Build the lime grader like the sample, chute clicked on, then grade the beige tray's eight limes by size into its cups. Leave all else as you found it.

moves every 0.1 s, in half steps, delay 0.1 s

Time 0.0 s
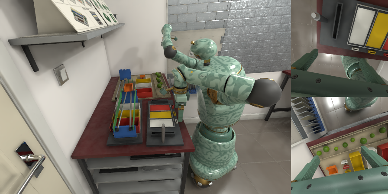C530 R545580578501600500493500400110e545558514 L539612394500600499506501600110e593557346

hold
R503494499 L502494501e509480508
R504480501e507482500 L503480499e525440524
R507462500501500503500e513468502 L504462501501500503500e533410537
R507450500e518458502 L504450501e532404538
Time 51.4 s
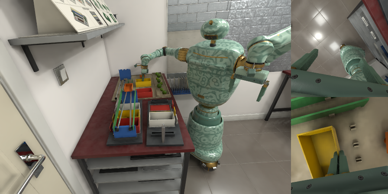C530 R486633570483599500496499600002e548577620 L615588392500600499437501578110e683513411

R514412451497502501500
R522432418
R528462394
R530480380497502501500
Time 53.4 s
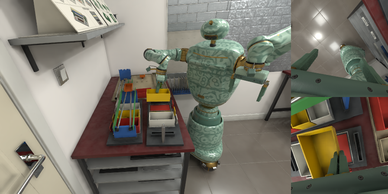C530 R517613451480598496503505600002e508564521 L615588392500600499437501578110e683513411

R506578466
R502572487
R499556497
R500530500
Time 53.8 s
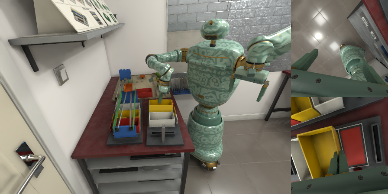C530 R518628444479598495503506600002e509574517 L615588392500600499437501578110e683514411

hold
hold
hold
R502506501
R500514500
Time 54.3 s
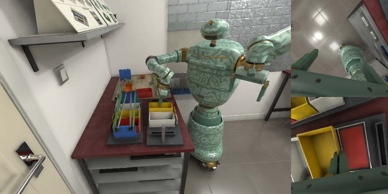C530 R518631444479598494503506600002e509575517 L615588392500600499437501578110e683514411

R500514500
R502510501
R507504504
R509502508
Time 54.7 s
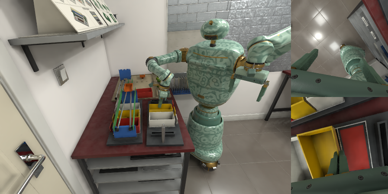C530 R519634444479598494503506600002e509577517 L615588392500600499437501578110e683514411

R506502506504500498500
R503504502509500494500
R501504498510500492500
R501504498508500496500
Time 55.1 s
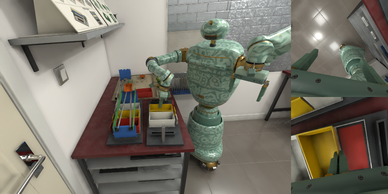C530 R519635445482598499503502600002e509576515 L615588392500600499437501578110e683514411

R501502498504500498500
hold
hold
R502500501500500500513
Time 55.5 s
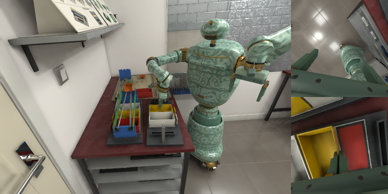C530 R519635445483599501504500600002e510576514 L615588392500600499437501578110e683514411

hold
hold
hold
R500494500
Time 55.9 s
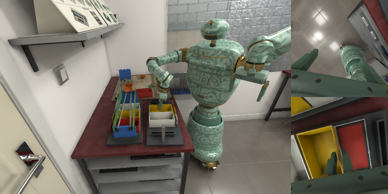C530 R519635445483599501503500600015e510576514 L615588392500600499437501578110e683514411

R499470502
R498444506
R489434531500498500500
R474438560
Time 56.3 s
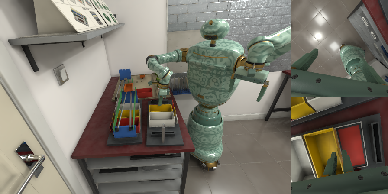C530 R518625447483599501503500600015e509570517 L615588392500600500437501578110e683514411

R461460590500496500500
R451484612500494500500
R447496618
R447498621501496498500
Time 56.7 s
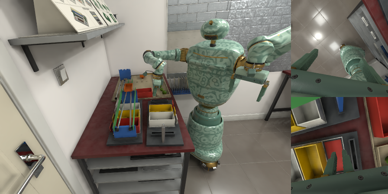C530 R506620473483599499499501600015e503567541 L615588392500600500437501578110e683514411

R447498621503494499500
R447498621502494501500
R447498621500494500500
R447500618
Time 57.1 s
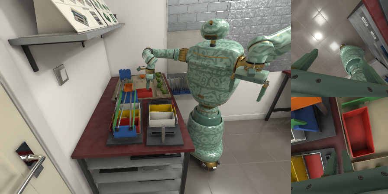C530 R494619499483599498495501600015e505567569 L615588392500600500437501578110e683514411

R453508608503496499500
R462520592503496499500
R474534560
R488542528
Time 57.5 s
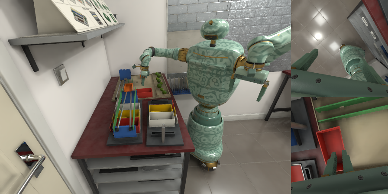C530 R487624515484599498493500600015e512570587 L615588392500600499437501578110e683514411

R496530509502500501500
hold
hold
hold
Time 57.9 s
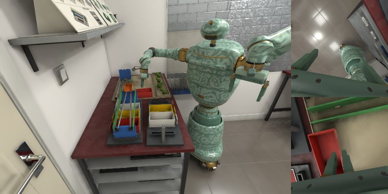C530 R487628516483599499493500600015e512571588 L615588392500600499437501578110e683514411

R501520498
R501540498
R502546501
R502538501
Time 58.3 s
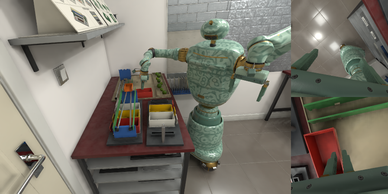C530 R487635516483599499493500600015e512574587 L615588392500600499437501578110e683514411

R500522500
R500506500
hold
R502498501500500500485
hold
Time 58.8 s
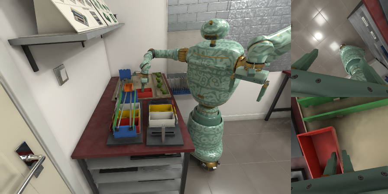C530 R487638516483599499493500600015e512574587 L615588392500600499437501578110e683514411

hold
hold
hold
hold
R500472500
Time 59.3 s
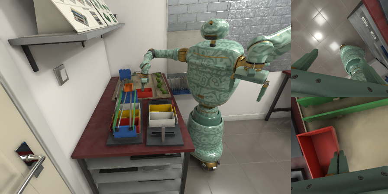C530 R487638516483599499493499600002e512574587 L615588392500600499437501578110e683514411

R500440500
R502410501
R502388501
R503376499e499458497
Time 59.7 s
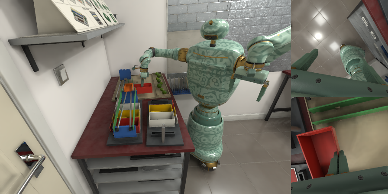C530 R487616516483599499492500600002e512570587 L615588392500600499437501578110e683514411

R502374497500500500500e496452488
R507374490
R515386478
R532416452497504501500
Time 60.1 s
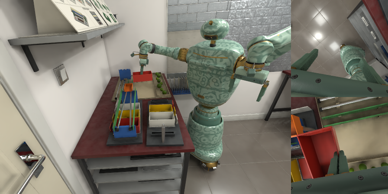C530 R488593514483599499492500600002e511559583 L615588392500600499437501578110e683514411

R548456426496506502500
R556502410496506502500
R559534405496506502500
R560550403496504502500
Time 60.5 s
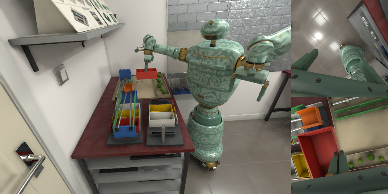C530 R500591495481598498497502600002e506556567 L615588392500600499437501578110e683514411

R561556406494504501500
R561560406494506501500
R557562408496506499500
R548570422496504499500
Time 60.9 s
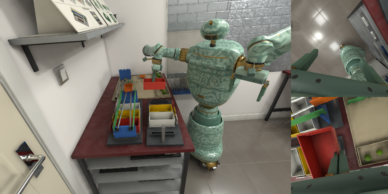C530 R513604475480598496501504600002e503561545 L615588392500600499437501578110e683514411

R538580441494504501500
R525590464
R512590482
R504576493
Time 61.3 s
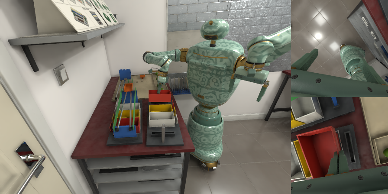C530 R519623465480598495503506600002e503573536 L615588392500600499437501578110e683514411

R501556498
R502530501
hold
hold
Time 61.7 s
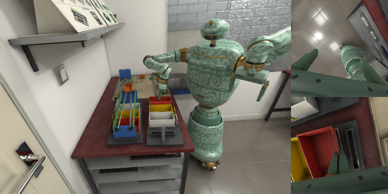C530 R519630465480598494503506600002e503578536 L615588392500600499437501578110e683514411

R499506502
R499514502
R500514500
R502510501
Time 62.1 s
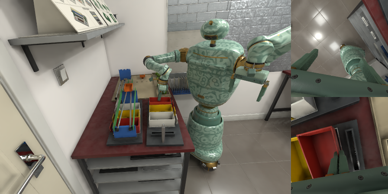C530 R519633465480598494503506600002e503579536 L615588392500600499437501578110e683514411

R505506503
R507502507
R506502506504500498500
R503504502509500494500
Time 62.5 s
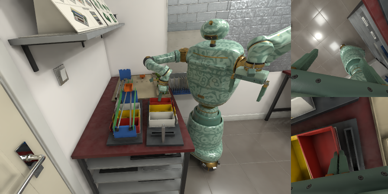C530 R520634466481598496504505600002e503580536 L615588392500600499437501578110e683514411

R501504498509498494500
R501504498508498496500
R501502498
hold
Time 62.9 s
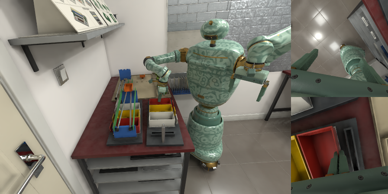C530 R519635465483599500504500600002e504579533 L615588392500600499437501578110e683514411

hold
R502502501500500500513
hold
hold
hold
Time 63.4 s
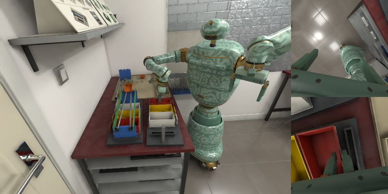C530 R520635465483599501504500600015e504580533 L615588392500600499437501578110e683514411

R500484500
R500458500
R492438509
R474430521
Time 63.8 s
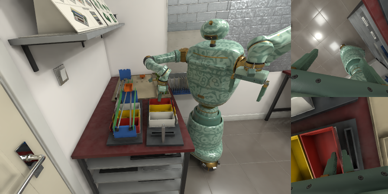C530 R519627466483599500504500600015e503575534 L615588392500600499437501578110e683514411

R450444541502498501513
R424468562
R409484578499498502500
R407488584
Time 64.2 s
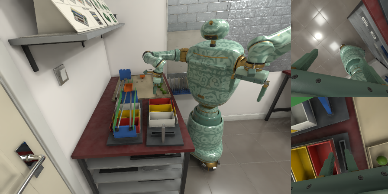C530 R506619476483598501502500600028e502569550 L615588392500600500437501578110e683514411

R411488589501500503500
R417490591
R421490596501498503500
R424490598501498503500
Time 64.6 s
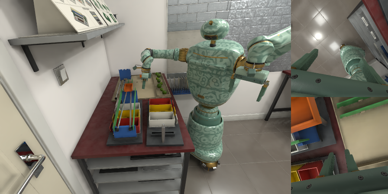C530 R486617496482598500502500600028e505568570 L615588392500600500437501578110e683514411

R429490602
R434490605501498503500
R441488609
R444488612502500504500
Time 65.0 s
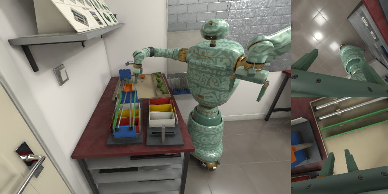C530 R471615519480598499500501600028e512569587 L615588392500600500437501578110e683514411

R448488612502500504500
R453490616501498503500
R461490616501498503500
R464490618
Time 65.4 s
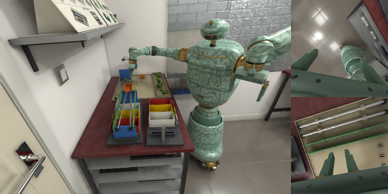C530 R460613544479598499499500600028e520571599 L615588392500600500437501578110e683514411

R464490618501500503500
R464488618501498503500
R465488619501498503500
R467490617
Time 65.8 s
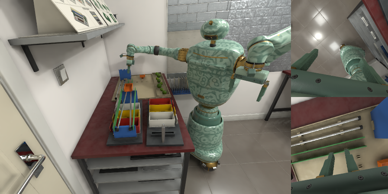C530 R451610571477597499498501600028e527571606 L615588392500600499437501578110e683514411

R464490618501500503500
R464490618502498504500
R464490618
R462490617
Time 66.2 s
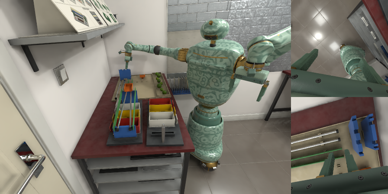C530 R444608598476597499497500600028e527571606 L615588392500600499437501578110e683514411

R466508605501500503500
R472536585502498504500
R481550557
R491552528
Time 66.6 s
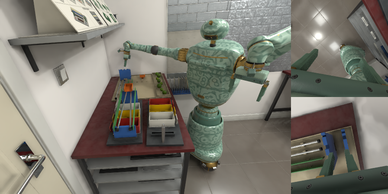C530 R437613619475597498496501600028e519570597 L615588392500600499437501578110e683514411

R494538508
R498516503
R498502499
hold
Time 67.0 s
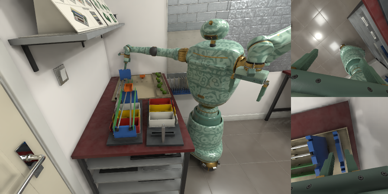C530 R436620621474597499495500600028e518572597 L615588392500600499437501578110e683514411

hold
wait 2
R501498498
hold
hold
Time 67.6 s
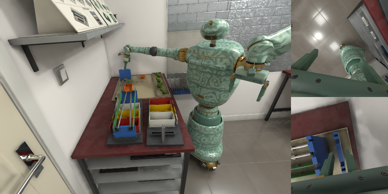C530 R436620621474597499496500600028e518572597 L615588392500600499437501578110e683514411

R503520499
R502542501
R501546503
R500538500
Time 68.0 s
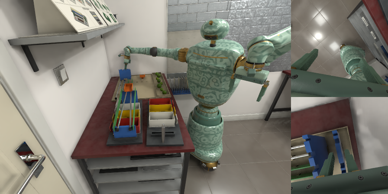C530 R436626621474597499496500600028e519574597 L615588392500600499437501578110e683514411

R501522498
hold
hold
R500498500500500500472
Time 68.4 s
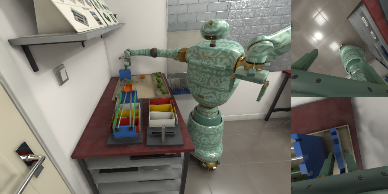C530 R436630621474597499496500600028e519575598 L615588392500600499437501578110e683514411

hold
hold
hold
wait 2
R502470501
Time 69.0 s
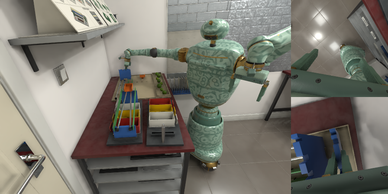C530 R436630621474597499496500600011e519575597 L615588392500600499437501578110e683514411

R502436501
R504404498
R507384490
R518382469497500501500
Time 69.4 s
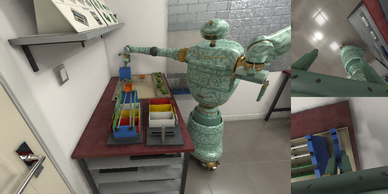C530 R437610620474597499496500600011e519569597 L615588392500600499437501578110e683514411

R531396446
R546430428496502502500
R557462408493502503500
R566490395492500502500
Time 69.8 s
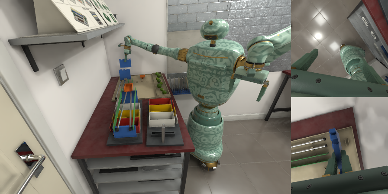C530 R446594605472596497497502600011e528570607 L615588392500600499437501578110e683514411

R569506387490500500500
R571514384491502499500e536520529
R571516384493502500500e524520518
R571518384492500502500e515516513
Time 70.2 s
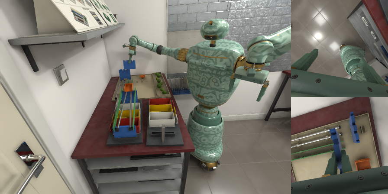C530 R459596583470595493498507600011e536574614 L615588392500600499437501578110e683514411

R572516387490500500500e507510507
R572516387490500500500e497504501
R571516384493500500500e487500494
R571516384493500500500e480494487
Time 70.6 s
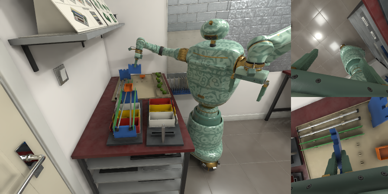C530 R474599558468594488499512599011e537575614 L615588392500600499437501578110e683514411

R573516385490502500500e472488481
R573516385490502500500e461484471
R572516387493500500500
R573516385493500500500
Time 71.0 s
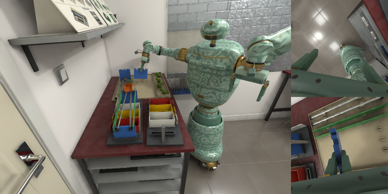C530 R491603530466592483500518598011e528572607 L615588392500600499437501578110e683514411

R572516387492500502500e435468432
R572516387492500502500e432462418
R573516388493502500500e432458396
R572516387493502500500
